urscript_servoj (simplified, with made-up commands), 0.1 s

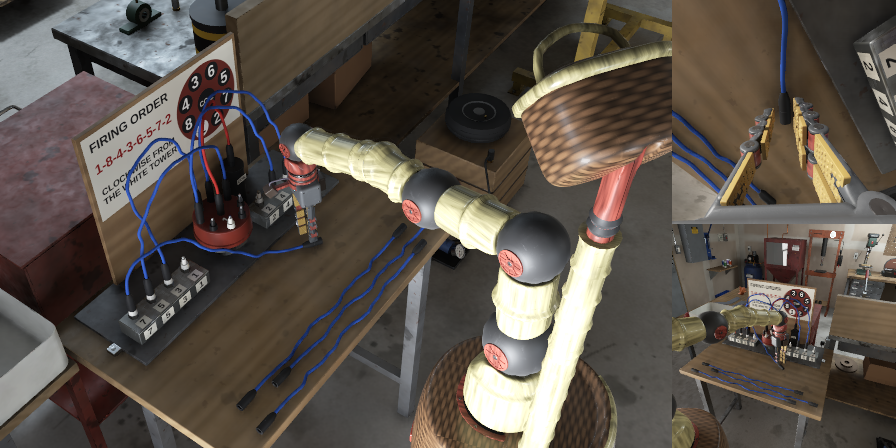R joints 32 4 89 20 -4 69 108, 561 -348 57, -5 -5 -100, 67 -74 0, 24. Torso joints 171. Base. Camera 52 937 1440, 23 -67 -70, -95 -32 0
servoj([0.5530, 0.0624, 1.5514, 0.3415, -0.0693, 1.1977, 1.8820])
rq_move(208)
set_torso([0.171])
set_base([0.000, 0.000, 0.0000])

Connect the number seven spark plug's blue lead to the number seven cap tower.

servoj([0.5536, 0.0939, 1.5606, 0.3443, -0.0705, 1.1524, 1.8844])
